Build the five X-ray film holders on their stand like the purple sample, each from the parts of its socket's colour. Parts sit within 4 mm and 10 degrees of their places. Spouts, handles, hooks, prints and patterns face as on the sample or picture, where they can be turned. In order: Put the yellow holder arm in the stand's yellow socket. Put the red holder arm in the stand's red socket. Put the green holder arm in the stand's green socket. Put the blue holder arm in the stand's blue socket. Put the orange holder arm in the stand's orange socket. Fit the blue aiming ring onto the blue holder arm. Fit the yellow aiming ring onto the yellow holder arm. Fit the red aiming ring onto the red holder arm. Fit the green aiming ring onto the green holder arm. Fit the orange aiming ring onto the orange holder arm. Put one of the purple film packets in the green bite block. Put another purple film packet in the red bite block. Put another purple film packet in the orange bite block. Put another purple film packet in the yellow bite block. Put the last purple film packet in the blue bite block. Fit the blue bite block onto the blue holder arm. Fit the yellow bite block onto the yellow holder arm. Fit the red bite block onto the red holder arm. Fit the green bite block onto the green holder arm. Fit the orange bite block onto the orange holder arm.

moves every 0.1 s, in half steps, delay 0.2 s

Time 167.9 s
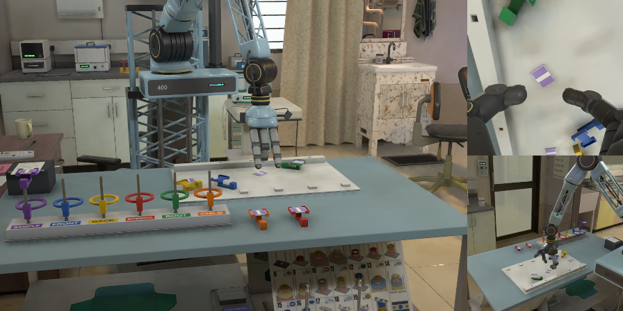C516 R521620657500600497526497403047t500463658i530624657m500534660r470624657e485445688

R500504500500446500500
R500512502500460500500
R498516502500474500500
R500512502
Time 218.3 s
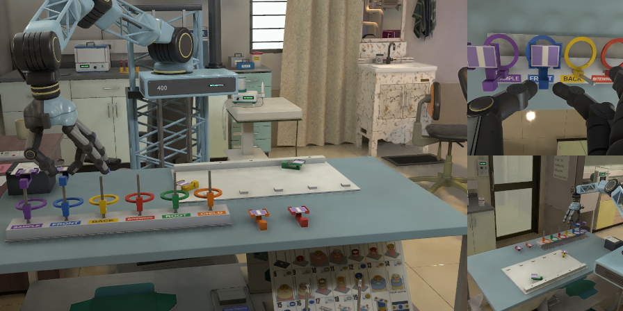C516 R399593549505599514599494513022t500476674i530600673m500521677r470603673e394498652

R541482545498564500500i500510492r500508493e484430540
R543492547500568500500r500505496
R543496549500568500500
R545502547498568500500
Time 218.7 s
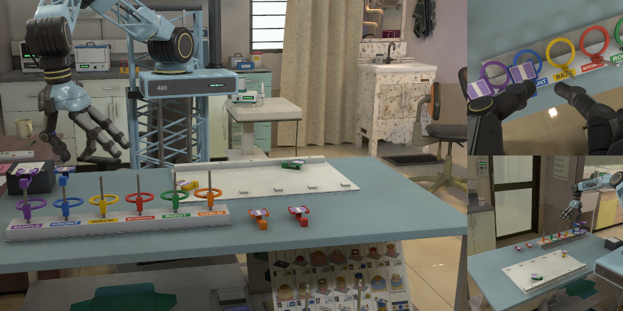C516 R406587557508599509597494475026t500474676i530621660m500524678r470622659e391483660

R543504547498568500500i500501499
R543504547500568500500
R545508547500568500500
R543512547500568502500
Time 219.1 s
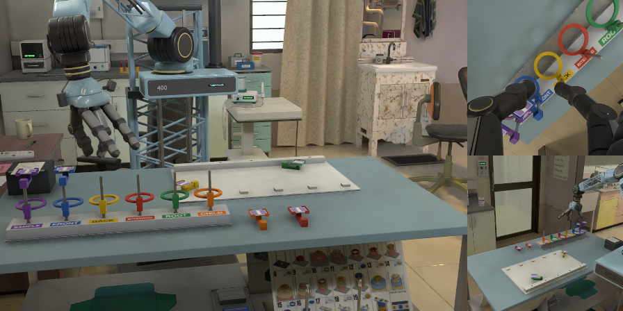C516 R415587567511599503573494431027t500474676i530624657m500524678r470625657e394469668

R543512547500568502500
R543512547500568502500
R545514547502568500500
R545514547502568500500e557464516
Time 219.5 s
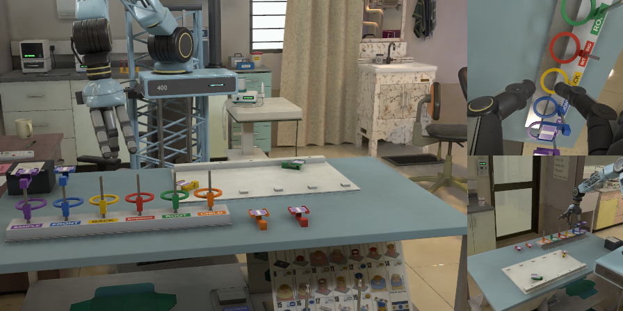C516 R424589576509600497531494405027t500474676i530625657m500524678r470624657e403457673

R545516545502568502500e561466513
R545518545502568502500
R545518545502568502500
R543520545502568502500
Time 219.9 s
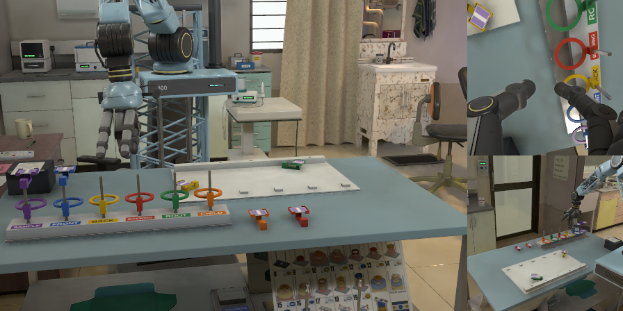C516 R433592586506600494481495402027t500474676i530625657m500524678r470624657e416448677

R543520547502568502500
R545520547504566502500
R545522547504566500500
R544522543502568500500
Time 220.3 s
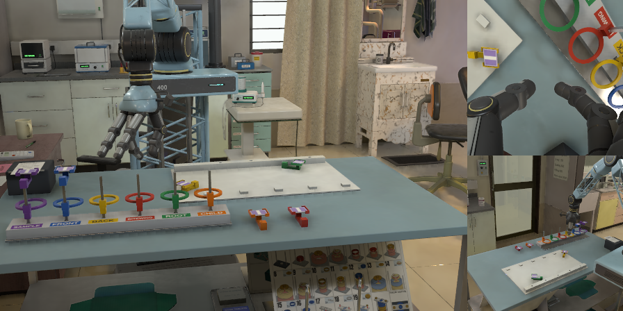C516 R442597595502600492436495423027t500474676i530625657m500524678r470624657e432443679

R543524545502568500500
R545524545504568500500
R543526545504568500500e564504505
R541528545504568500500e560506504
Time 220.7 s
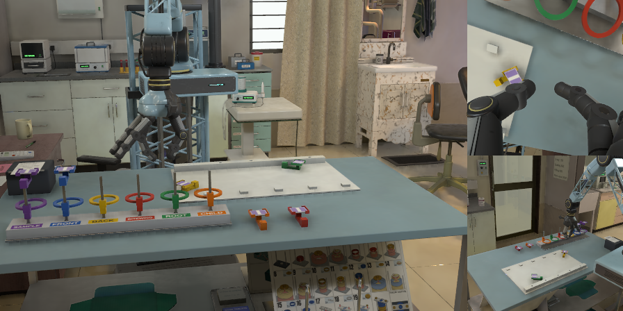C516 R451601605498600494407496462027t500474676i530625657m500524678r470624657e447442680

R541528547504566500500e560508504
R543530545502566500500e562508503
R543532545502566500500
R540534543502564498500
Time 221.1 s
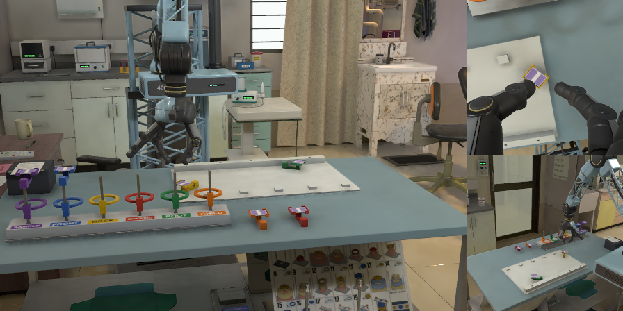C516 R461608615497600498401497517027t500474676i530625657m500524678r470624657e463443681

R536536538502558498500
R527534529502544498500
R518530518500528500500
R507518509500512500500
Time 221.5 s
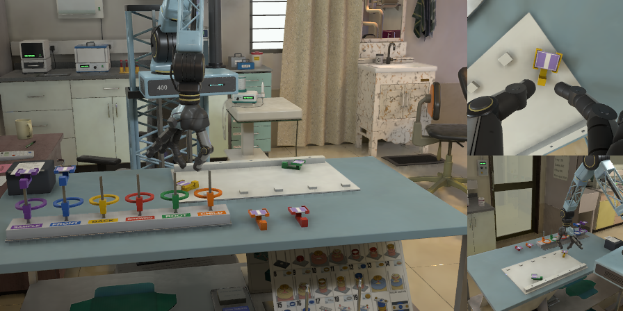C516 R468614623497600501416497554027t500474676i530625657m500524678r470624657e471445681

hold
hold
hold
R500516500
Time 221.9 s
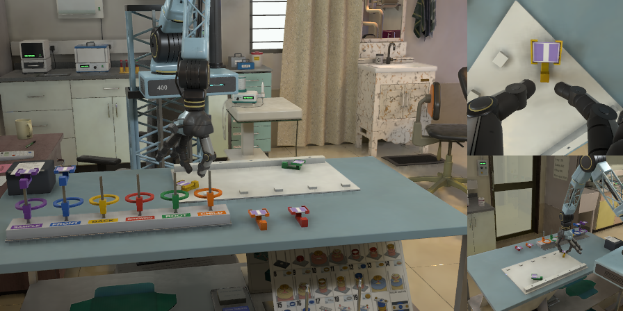C516 R471618626497600501424497565027t500474676i530625657m500524678r470624657e475448680

R500532500502500500500
R500540500
R500538500
R502530502
